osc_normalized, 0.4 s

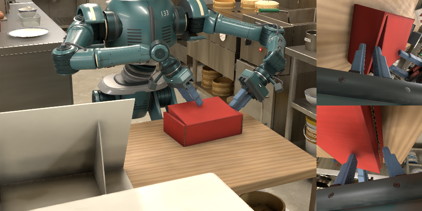R 480 23 94, 18 53 -83, -96 -10 -26, 50. L 522 154 71, 11 -76 -64, 7 -64 77, 16. Base. Camera 1891 -652 680, -87 34 -36, 36 93 0

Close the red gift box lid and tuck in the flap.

[-0.006, 0.000, -0.005, 0.000, 0.000, 0.000, 0.10, 0.000, 0.004, 0.028, 0.008, 0.012, -0.005, 0.75, 0.000, 0.000, 0.000]
